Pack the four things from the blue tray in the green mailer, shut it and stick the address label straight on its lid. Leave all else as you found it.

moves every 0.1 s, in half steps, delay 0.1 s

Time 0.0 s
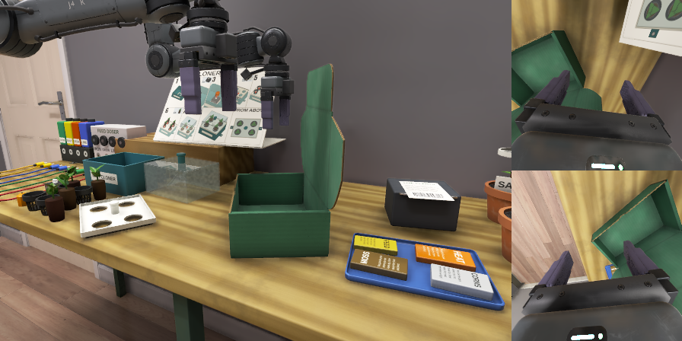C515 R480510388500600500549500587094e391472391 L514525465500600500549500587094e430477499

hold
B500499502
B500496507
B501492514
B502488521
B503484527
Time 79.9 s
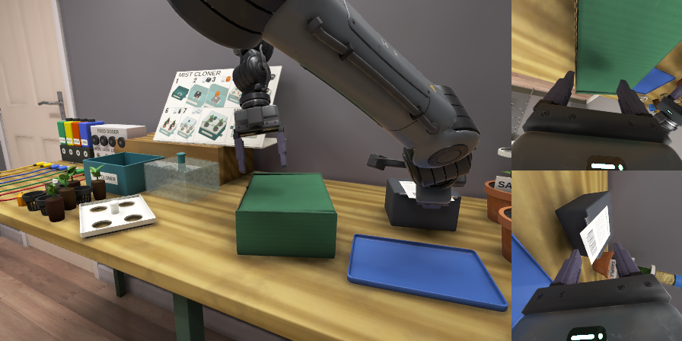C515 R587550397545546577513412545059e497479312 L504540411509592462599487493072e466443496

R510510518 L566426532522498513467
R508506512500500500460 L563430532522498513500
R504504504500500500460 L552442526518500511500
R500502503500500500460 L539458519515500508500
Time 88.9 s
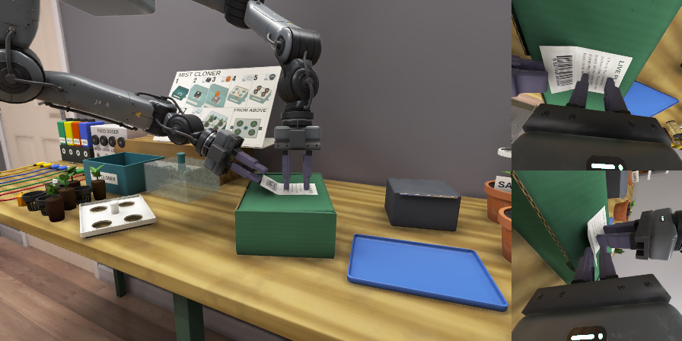C515 R502546414583546468547412495014e388491394 L521553408498599484599500489031e493446475

R445450520500500500540 L493500501
R442444522500500500540e453480496 L481494503
R445444522500500500540 L469490504
R457450517500500500540 L461496505
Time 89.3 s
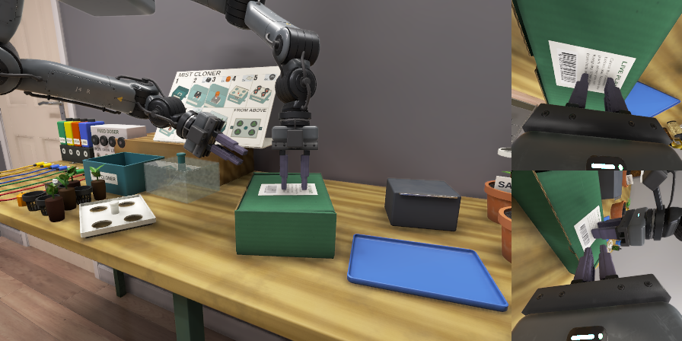C515 R490536418583546468547412495014e378486393 L519553408498599483599500489032e494446477

R468462512500500500540 L456506505
R481480506499500499538 L469512501e499504511
L489514502e497502500
L499508499499500499500
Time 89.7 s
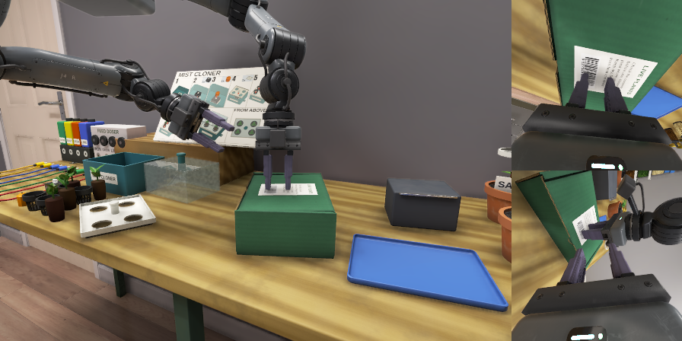C515 R482527421583546469547412495051e372483394 L511553409498599483599500489032e495447482

L497508500499500496500
L497508500499500490500
R500500500 L499504501499500487500
L500484500498500491500
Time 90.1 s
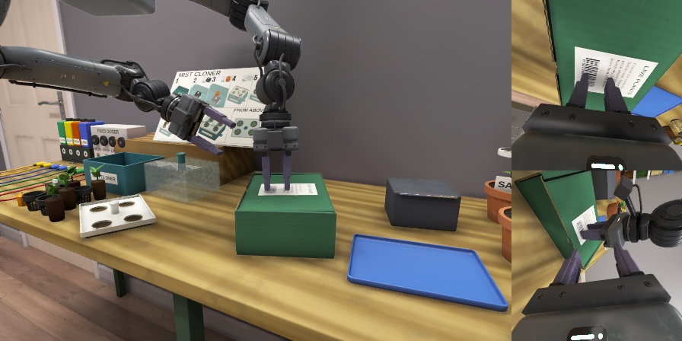C515 R483527421583545468546412495061e372483394 L511553409503598483599495490031e495446483

L500458500497500497538
L501430499
L501412499e526448517
L500404500
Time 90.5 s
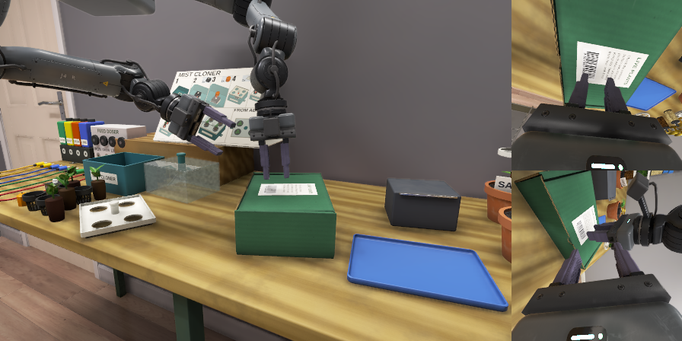C515 R483527421583545468546412495061e372483394 L510544409507598482599491490032e499442487

L500406500
L500424500
L500444500
L500470500
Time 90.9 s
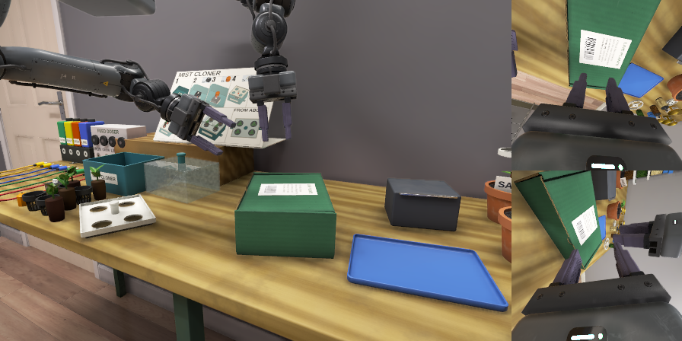C515 R483527421583545468546412495061e372483394 L510525409507598481599491490044e503431491

hold
L500500500
L500500500
hold
hold
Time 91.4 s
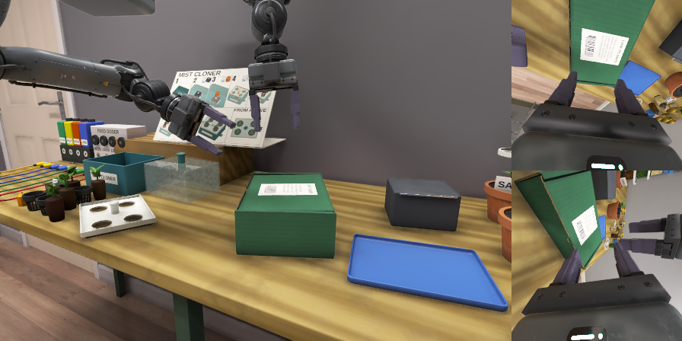C515 R483527421583545468546412495061e372483394 L510521409507598482599491490069e504429491

hold
hold
hold
L499500499
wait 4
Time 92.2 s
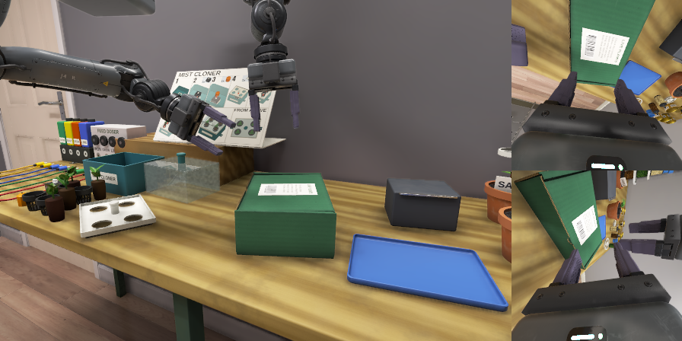C515 R483527421583545468546412495061e372483394 L510521409507598482599491490069e504429491

hold
hold
hold
hold
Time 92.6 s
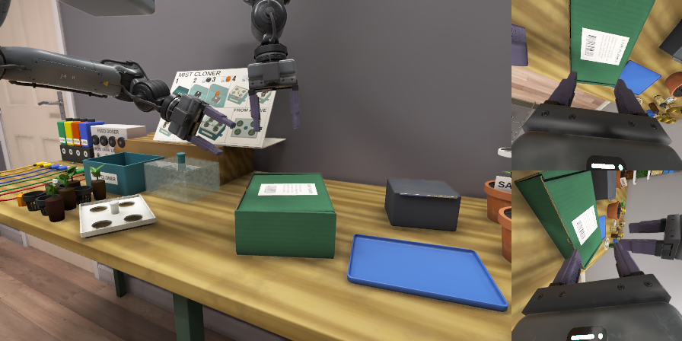C515 R483527421583545468546412495061e372483394 L510521409507598482599491490069e504429491

hold
hold
hold
hold
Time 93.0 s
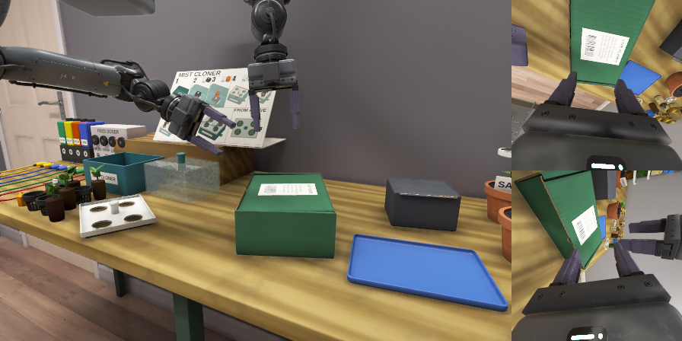C515 R483527421583545468546412495061e372483394 L510521409507598482599491490069e504429491

done
